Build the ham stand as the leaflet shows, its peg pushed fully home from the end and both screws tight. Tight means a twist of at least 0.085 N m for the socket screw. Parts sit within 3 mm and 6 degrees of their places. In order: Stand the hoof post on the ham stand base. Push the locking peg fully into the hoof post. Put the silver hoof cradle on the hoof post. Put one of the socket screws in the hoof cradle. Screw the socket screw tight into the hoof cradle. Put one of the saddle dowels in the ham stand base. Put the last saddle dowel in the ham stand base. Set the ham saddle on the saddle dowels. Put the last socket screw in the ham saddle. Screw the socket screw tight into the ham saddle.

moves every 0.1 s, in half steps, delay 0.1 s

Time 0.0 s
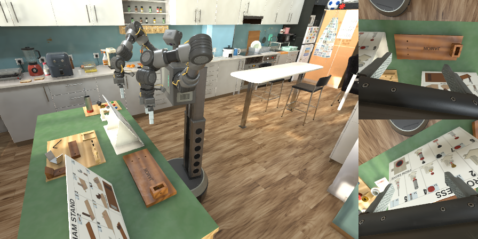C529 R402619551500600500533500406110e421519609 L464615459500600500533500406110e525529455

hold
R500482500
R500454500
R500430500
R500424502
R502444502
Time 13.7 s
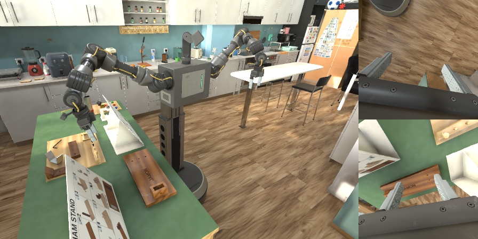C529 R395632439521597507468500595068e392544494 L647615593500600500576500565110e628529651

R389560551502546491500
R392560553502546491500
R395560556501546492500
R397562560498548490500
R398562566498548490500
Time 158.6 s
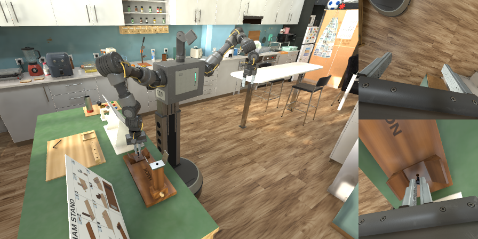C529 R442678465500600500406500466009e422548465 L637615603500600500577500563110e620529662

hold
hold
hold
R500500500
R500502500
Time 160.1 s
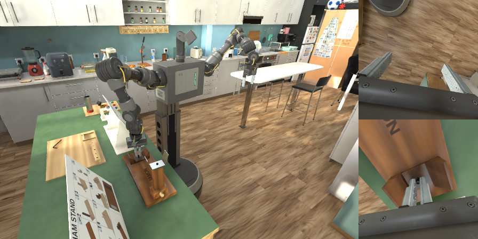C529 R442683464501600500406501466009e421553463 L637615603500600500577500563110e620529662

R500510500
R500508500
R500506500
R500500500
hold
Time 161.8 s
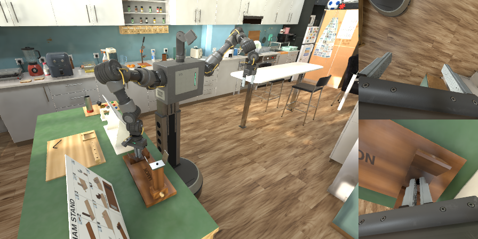C529 R442685464500600500411501546009e420556462 L637615603500600500577500563110e620529662

R500500500502622500500
R500500500500622500500
R500500500500622500500e493504503
R500500500502620500500
R500500500502620500500
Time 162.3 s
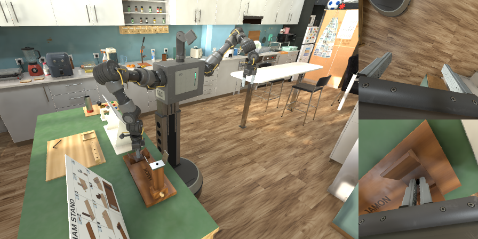C529 R442685464501600500497500600009e418557463 L637615603500600500577500563110e620529662

R500500500502622500500e492504501
R500500500500622500500
R500500500500622500500
R500500500502620500500e493502503
R500500500502612500500
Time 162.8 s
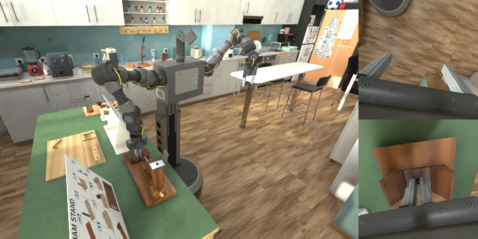C529 R442685464501600500585499552009e415558463 L637615603500600500577500563110e620529662

R500500500500576500500
hold
R500500500500506500500
hold
hold
R500500500500500500510
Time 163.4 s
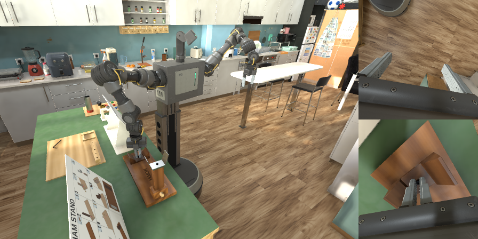C529 R442685464501600500599499511009e415558464 L637615603500600500577500563110e620529662

R500500500500500500508
hold
hold
hold
hold
R500500500500474500500
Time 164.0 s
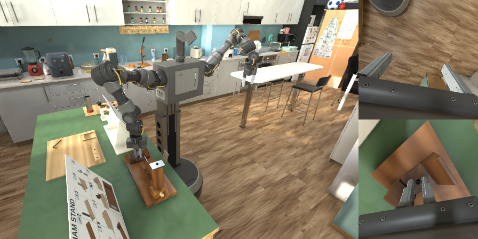C529 R442685464501600500599499511017e415558464 L637615603500600500577500563110e620529662

R500500500500426500500e506498497
R500500500498388500500
R500500500498374500500e509496496
R500502502500372500500
R500500500500370500500e512494498
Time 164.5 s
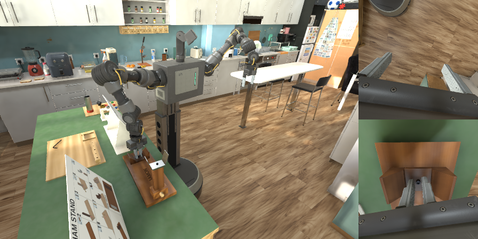C529 R442685464501600500564500577017e416558463 L637615603500600500577500563110e620529662

R500500500500370500500
R500500500498372500500e510494498
R500500500498372498500
R500500500498372500500e509496496
R500500500498370500500
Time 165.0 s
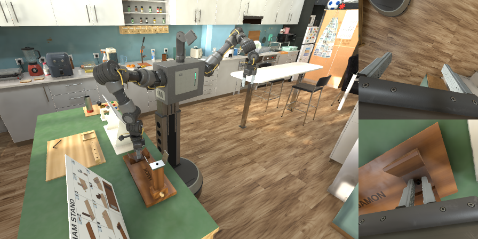C529 R442685464501600500459501591017e418557463 L637615603500600500577500563110e619529662

R500500500498370500500e511494496
R500500500500372500500
R500498500500370500500
R500500500498370500500e508496499
R498500500498370500500
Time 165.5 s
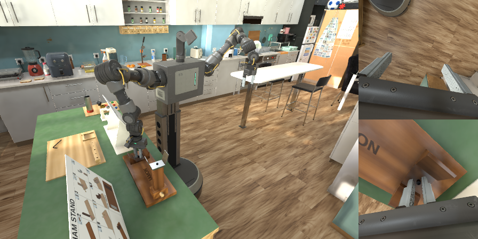C529 R442685464501600500400501502017e420556462 L637615603500600500577500563110e620529662

R500500500498372500500
R500498500500370500500e508496499
R500500500500370500500
R500500500500372500500e509496496
R500500500498372498500
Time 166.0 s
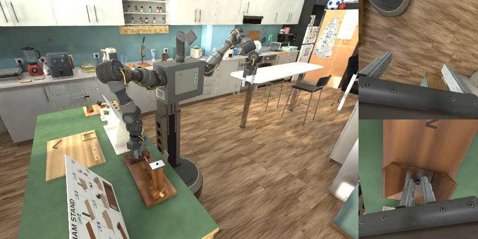C529 R442685464501600500455500411017e422555461 L637615603500600500577500563110e620529662

R500500500498370498500e510496498
R500500500500398500483
R500498500500446500500
hold
hold
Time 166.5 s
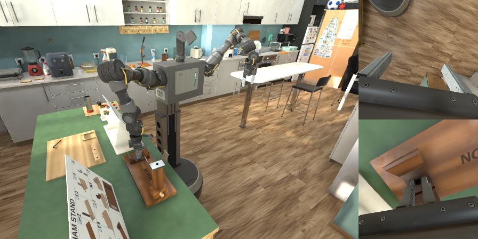C529 R442685464501600500533500405010e424554461 L637615603500600500577500563110e620529662

hold
hold
R500500500500526500500
R500500500500574500500
R500500500500612500500e496504501
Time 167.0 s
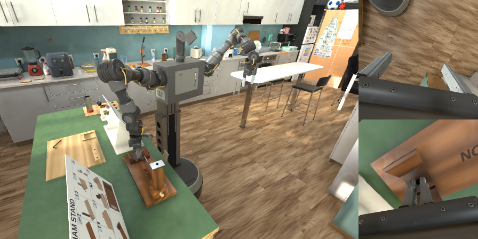C529 R442685464501600500521500402009e424555461 L637615603500600500577500563110e620529662

R500500500502626500500
R500500500502628500500
R500500500502630500500e494504501
R500500500500630500500
R500500500502630500500
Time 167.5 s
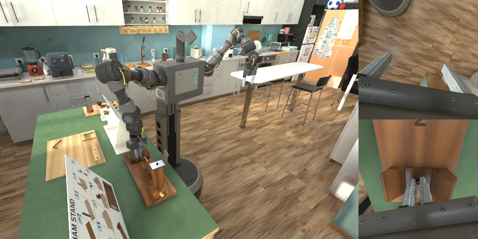C529 R442685464501600500423501436009e421555462 L637615603500600500577500563110e620529662

R500500500502630500500e494504503
R500500500502630500500
R500500500500632500500
R500500500502630500500e494504501
R500500500502630500500
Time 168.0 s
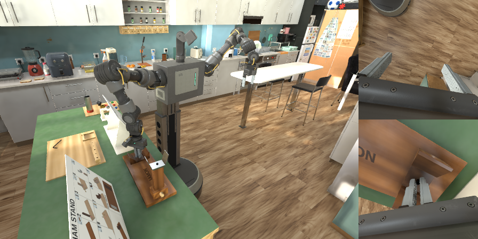C529 R442685464501600499409501542009e419556462 L637615603500600500577500563110e620529662

R500500500502630500500
R500500500502628500500e494504501
R500500500502628500500
R500500500502628500500
R500500500502630500500e491504504
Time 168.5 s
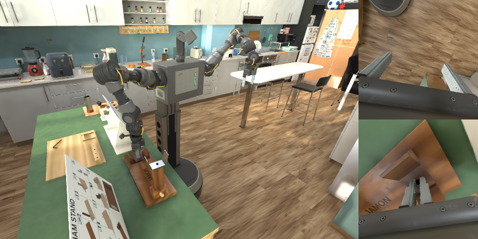C529 R442685464501600500499500600009e418557463 L637615603500600500577500563110e620529662

R500500500502630500500
R500500500502630500500
R500500500502630500500e494502501
R500500500502630500500
R500500500502602500500
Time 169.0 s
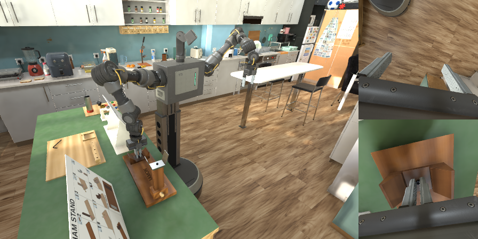C529 R442685464501600500590499544009e415558463 L637615603500600500577500563110e620529662

R500500500500554500500
hold
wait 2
R500500500500500500510
R500500500500500500508
hold
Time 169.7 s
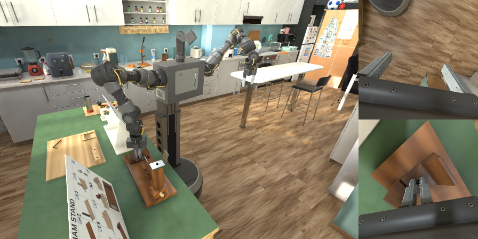C529 R442685464501600500599499510009e415559464 L637615603500600500577500563110e620529662

hold
hold
R500500500
R500500500500472500500
R500500500500426500500e511496496
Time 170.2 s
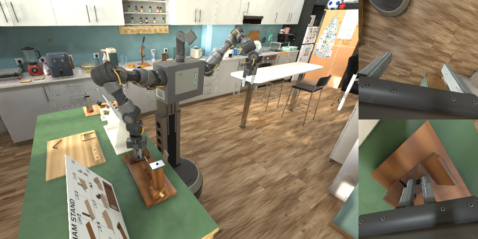C529 R442685464501600500599499512017e415559464 L637615603500600500577500563110e620529662

R500500500500388500500
R500500500498374500500
R500500500498372500500e508496499
R500500500498372500500
R500500500500370500500e512496498
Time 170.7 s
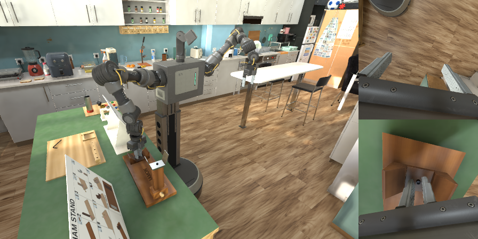C529 R442685464501600500546500589017e416558463 L637615603500600500577500563110e620529662

R500500500500370500500
R500500500498372500500e511496496
R500500500498372500500
R500500500498370500500
R500500500500370500500e508496499
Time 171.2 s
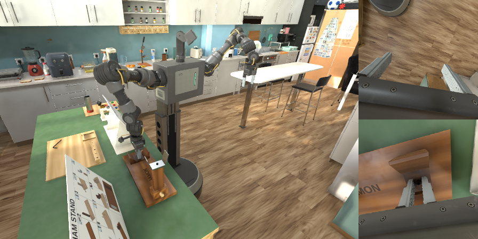C529 R442685464500600500440500580017e419557462 L637615603500600500577500563110e620529662

R500500500500370500500
R500500500498370500500e511494496
R500498500498372500500
R500498500498370500500
R500500500500370500500e508496499
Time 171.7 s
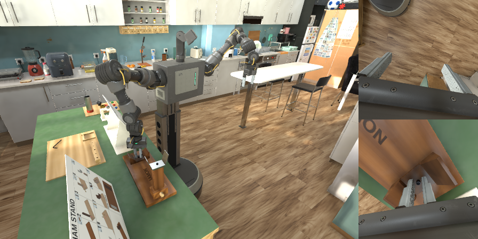C529 R442685464500600500402500480017e421556462 L637615603500600500577500563110e620529662

R500500500500372500500
R500500500500370500500e510496498
R500500500500372498500
R500500500498370498500e508496499
R500500500498370500500
